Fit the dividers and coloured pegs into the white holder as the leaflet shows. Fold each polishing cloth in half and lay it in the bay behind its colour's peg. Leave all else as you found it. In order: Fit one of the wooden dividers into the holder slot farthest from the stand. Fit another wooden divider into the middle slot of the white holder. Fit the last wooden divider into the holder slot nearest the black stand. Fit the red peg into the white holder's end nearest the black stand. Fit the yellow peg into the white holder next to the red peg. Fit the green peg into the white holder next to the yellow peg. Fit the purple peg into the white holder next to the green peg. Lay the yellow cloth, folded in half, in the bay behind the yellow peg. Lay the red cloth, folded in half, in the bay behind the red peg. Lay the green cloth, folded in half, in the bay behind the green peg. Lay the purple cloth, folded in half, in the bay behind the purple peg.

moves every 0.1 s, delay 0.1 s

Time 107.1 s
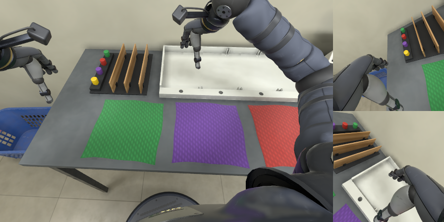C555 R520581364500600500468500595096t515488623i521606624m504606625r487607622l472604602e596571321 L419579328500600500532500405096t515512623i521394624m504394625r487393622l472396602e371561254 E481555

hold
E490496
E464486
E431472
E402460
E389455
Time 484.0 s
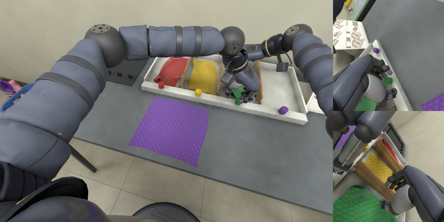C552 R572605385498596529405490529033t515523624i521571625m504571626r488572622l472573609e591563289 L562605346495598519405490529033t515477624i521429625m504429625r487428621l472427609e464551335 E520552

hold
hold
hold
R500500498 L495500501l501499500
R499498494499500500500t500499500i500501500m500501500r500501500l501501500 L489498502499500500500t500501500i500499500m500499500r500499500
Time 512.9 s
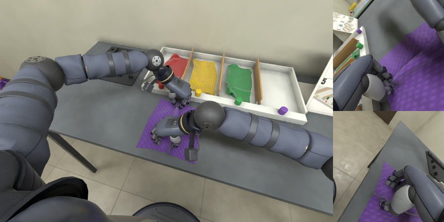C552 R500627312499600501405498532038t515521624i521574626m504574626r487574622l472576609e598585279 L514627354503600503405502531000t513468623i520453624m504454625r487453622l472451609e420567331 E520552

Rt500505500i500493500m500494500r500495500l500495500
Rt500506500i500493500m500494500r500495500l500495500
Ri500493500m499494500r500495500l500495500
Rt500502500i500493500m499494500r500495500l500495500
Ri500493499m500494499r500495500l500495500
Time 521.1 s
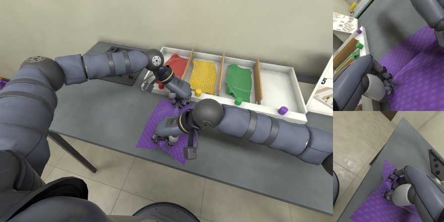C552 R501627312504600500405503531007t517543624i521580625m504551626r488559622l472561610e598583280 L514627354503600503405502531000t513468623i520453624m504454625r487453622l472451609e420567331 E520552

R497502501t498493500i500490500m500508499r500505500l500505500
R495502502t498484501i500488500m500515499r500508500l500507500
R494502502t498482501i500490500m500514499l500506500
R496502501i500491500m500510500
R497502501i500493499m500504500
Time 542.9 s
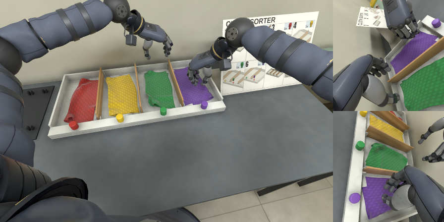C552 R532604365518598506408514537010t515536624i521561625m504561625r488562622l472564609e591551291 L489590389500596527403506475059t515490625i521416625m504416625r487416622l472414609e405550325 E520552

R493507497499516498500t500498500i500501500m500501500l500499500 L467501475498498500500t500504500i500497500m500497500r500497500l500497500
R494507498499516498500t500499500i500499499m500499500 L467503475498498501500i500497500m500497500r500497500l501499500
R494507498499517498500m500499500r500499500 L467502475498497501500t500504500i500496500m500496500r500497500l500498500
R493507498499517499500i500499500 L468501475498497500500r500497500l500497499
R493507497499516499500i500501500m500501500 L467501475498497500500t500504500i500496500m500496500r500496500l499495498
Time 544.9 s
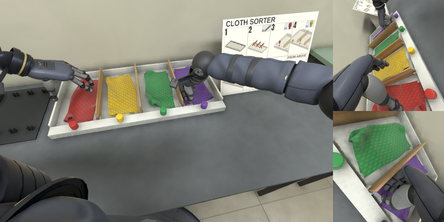C552 R523624362523596487453523585010t515534624i521559625m504559625r488561622l473562609e581550295 L422595342497599515408503461096t515511623i521398625m504394626r487394622l472396603e366554257 E520552

R499503499 L497501498499500500500
Ri501501500 L498500499
R499502499
hold
hold
R500502499i500502500
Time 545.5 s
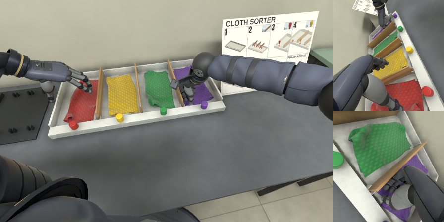C552 R524625362522597487453522585010t515534624i521558625m504559625r488561622l473562609e581551295 L420595341497599514408503461096t515512623i522394624m504394626r487393622l473399604e366554256 E520552

R502502500
R504501500
R505501500500500499500i500503501
R506501500
R506501501
R506501501
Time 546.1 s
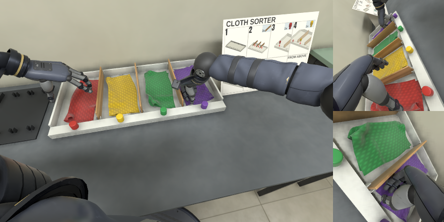C552 R525625362523596487453523585010t515534624i521559625m504559625r488561622l473562609e582551295 L421595341497599514408503461096t515512623i522394624m504394626r487393622l473399604e366554256 E520552

R506502501
R506502500
R506501500
R506501501
R505502501
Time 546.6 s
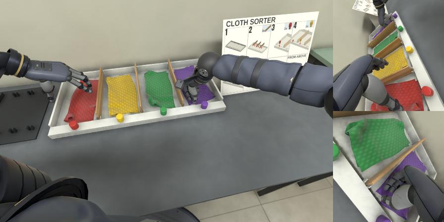C552 R528624362523596487453523585010t515534624i521559625m504559625r488561622l473562609e584551294 L421595341497599514408503461096t515512623i522394624m504394626r487393622l473399604e366554256 E520552

hold
hold
R501502500501504493500
R500501500502507488500
R501501500501505491500i500503501
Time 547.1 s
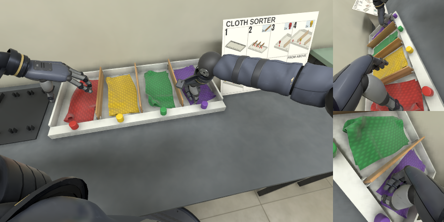C552 R529625363524596487454523586010t515534624i521559625m504559625r488561622l473562609e583550294 L421595341497599514408503461096t515512623i522394624m504394626r487393622l473399604e366554256 E520552

R504501501500502496500
R507502501i500504501e499495500
R507502501e503497498
R506502500e503500499
R505502501
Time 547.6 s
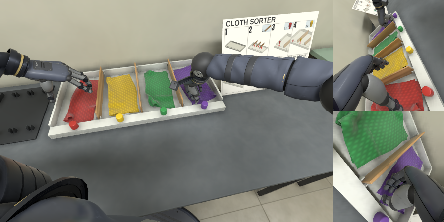C552 R530624363533593487461526588010t515534624i521559625m504559625r488561622l473562609e580548295 L420595341497599514408503461096t515512623i522394624m504394626r487393622l473399604e366554256 E520552

R504502501
R503502500
hold
hold
R503501500499500507500
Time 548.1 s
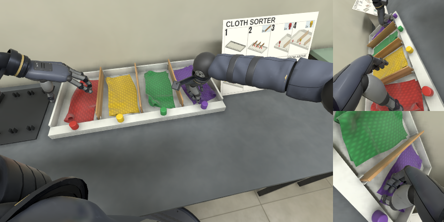C552 R532624363533593487461526588010t515534624i521559625m504559625r488561622l473562609e580548295 L421595341497599514408503461096t515512623i522394624m504394626r487393622l473399604e366554256 E520552

R504500500497500514500
R505500500496500517500
R505501501497500516500
R501501500498501510500
R497501499
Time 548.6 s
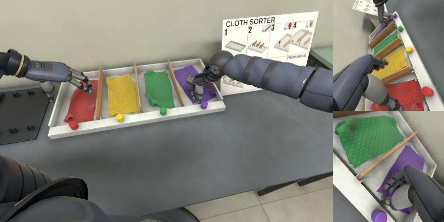C552 R532625363510598483456520587011t515534624i521561626m504559625r488561622l473562609e589553292 L420595341497599514408503461096t515512623i522394624m504394626r487393622l473399604e366554256 E520552

R494501499i500501501
R494501499
R495501499i500501500m500501501
R495501499i500501500
R495501499i500501500
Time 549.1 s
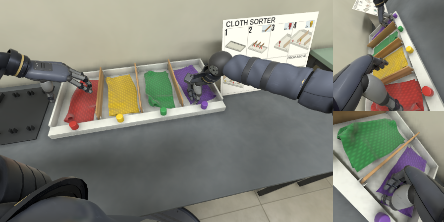C552 R530625363509598482456520588011t515534624i521560626m504559625r488561622l473562609e589554292 L420595341497599514408503461096t515512623i522394624m504394626r487393622l473399604e366554256 E520552

R494501498
R494501498i501500500
R495500499
R497497499
R499492500
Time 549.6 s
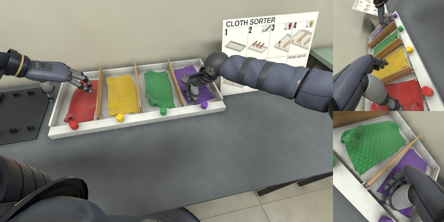C552 R527625362509598482456520588010t515534624i522560626m504559625r488561622l473562609e587554292 L420595341497599514408503461096t515512623i522394624m504394626r487393622l473399604e366554256 E520552

R501483500i499500500
R502476500t500498500i499502500m500502500r500502500l500502500e502484499
R502468500
R502465501i500501500
R501477500
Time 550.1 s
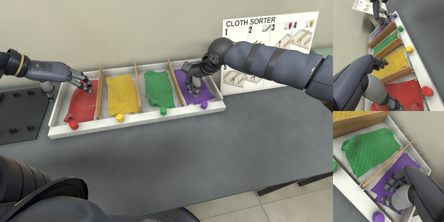C552 R527612362509598482456520588014t515532624i521562626m504562626r488562622l473564609e588548292 L420595341497599514408503461096t515512623i522394624m504394626r487393622l473399604e366554256 E520552

R501492500
hold
hold
R500500499t500499500i500501500m500501500l500501500 L500500499
R501498497501499501500t500497500i500503500m500503500r500503500l500503500 L499500497
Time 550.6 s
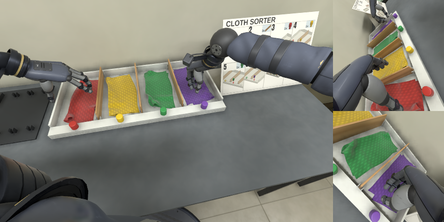C552 R528608362509598482456520588014t515532624i521561626m504562626r488562622l473564609e589545291 L420595341497599514408503461096t515512623i522394624m504394626r487393622l473399604e366554256 E520552

R503496495 L498500495
R504495493502499501500t500497500i500503500m500503500r500503500l500503500 L497499494499500500500
R504494491t500496500i500504500m500503500r500503500l500504500 L497499492
R504493490502499501500r500503500 L496499491
R504492490503499501500t500495500i500505500m500505500r500505500l500505500 L495499490499500500500
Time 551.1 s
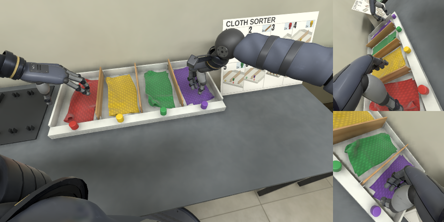C552 R529606359508599485454517587023t515528625i521566626m504566626r488567622l473569609e593544289 L419595337497599513408503461096t515512623i522394624m504394626r487393622l473399604e366554253 E520552

R505492489t500497500i500503500m500503500r500503500l500503500 L495499490
R505492489502499501500t500494500i500506500m500506500r500506500l500506500 L496500491499500500500e500504489
R505492490502499501500t500497500i500502500m500503500r500502500l500502500e512492491 L496500491
R506492490502499501500t500493500i500506500m500506500r500506500l500506500 L495499491499500500500
R506493490502499501500t500497500i500502500m500502500r500502500l500502500 L495499490
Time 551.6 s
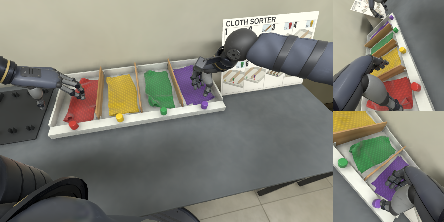C552 R532602353506599490453512587035t515522624i521572626m504572626r488573622l473575609e600541285 L416595332498599512408502461096t515512623i522394624m504394626r487393622l473399604e367555247 E520552

R507495490502499501500t500493500i500507500m500507500r500507500l500506500 L496500490499500499500
R509496490502500501500t500498500i500502500m500502500r500502500l500502500 L496500491
R511497490501500501500t500493500i500507500m500507500r500507500l500505500 L496500492499500500500e501504491
R513498490501499501500t501498500i500502500m500502500r500502500 L496500492
R513498490t501492500i500507500m500507500r500508500l500506500 L495500492
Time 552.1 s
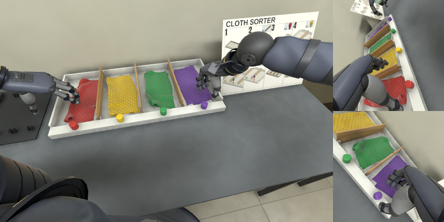C552 R537600348504600493451508587050t514514625i521579626m504579626r487580622l472581609e607539279 L414595327498599510408502461096t515512623i522394624m504394626r487393622l473399604e367555242 E520552

R513499490t500497500i500502500m500502500r500502500l500503500 L495500492
R513499490501500501500t500492500i500508500m500508500r500508500l501506500 L496500492499500500500
R513499490501499501500t500497500i500503500m500503500r500503500l500503500 L496500492
R513499490501499501500t500493500i500508500m500508500r500508500l500505499 L496500491
R513499490t500496500i500504500m500504500r500504500l500504499e511498487 L495500491
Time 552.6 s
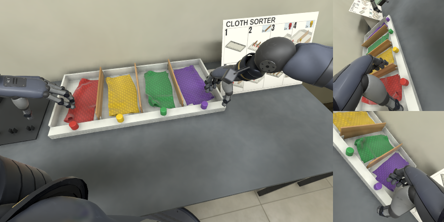C552 R544599343503600495450506586064t515507625i521587626m504587626r487587622l473588609e614540272 L412595323498600509408502461096t515512623i522394624m504394626r487393622l473399604e368556237 E520552

R513499490501500501500t500493500i500507500m500507500r500507500l500507498e511497486 L495500492499500500500
R513499490 L495500492
R513499490501499500500t500493500i500506500m500506500r500506500l500505498 L496500492
R513499490501499501500i500505500m500505500l500504498 L496500492
R513499490t500494500i500506500m500506500r500506500l500505498 L496500492
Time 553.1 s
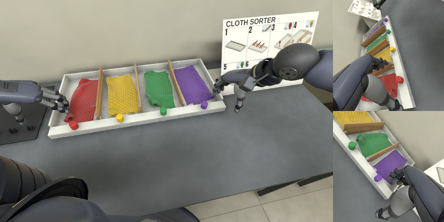C552 R551598337502600498449503586082t515498625i521596626m504595626r487596622l472596606e621540265 L409595318498600508408502461096t515512623i522394624m504394626r487393622l473399604e369556232 E520552

R513499490501500501500t500495500i500505500m500505500r500505500l500504498 L496500492499500500500
R513499491501499500500t500495499i500505499m500506499r500506499l499505497 L495500492
R513500491501499500500t500496499i500504499m500505500r500505499l499504498 L495500492
R511500491t500496499m500504500r500504500l500504498 L496500493
R509499492501500501500i500504499m500503500r500503500 L497500494
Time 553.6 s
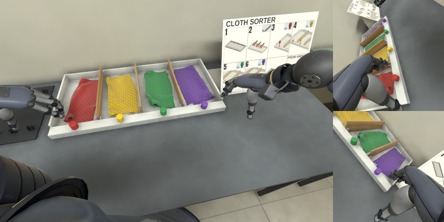C552 R558598332501600499448501586096t515490624i521603625m504604626r487604621l472603603e626541256 L407595314498600507408501460096t515512623i522394624m504394626r487393622l473399604e371556228 E520552

R507499495 L498501496
R505500497 L499501497
hold
hold
hold
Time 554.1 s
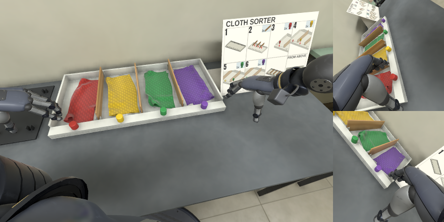C552 R560598330500600500448500586096t515488623i521604625m504606625r487606621l472604602e629542252 L406595312498600507408501461096t515512623i522394624m504394626r487393622l473399604e372557225 E520552

hold
hold
hold
hold
hold
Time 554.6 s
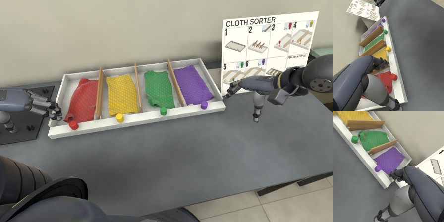C552 R560598330500600500449500586096t515488623i521604625m504606625r487606621l472604602e628542252 L406595312498600507408501461096t515512623i522394624m504394626r487393622l473399604e372557225 E520552

hold
hold
hold
hold
hold
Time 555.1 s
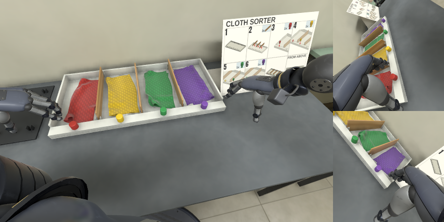C552 R560598330500600500449500586096t515488623i521604625m504606625r487606621l472604602e628542252 L406595312498600507408501461096t515512623i522394624m504394626r487393622l473399604e372557225 E520552

done
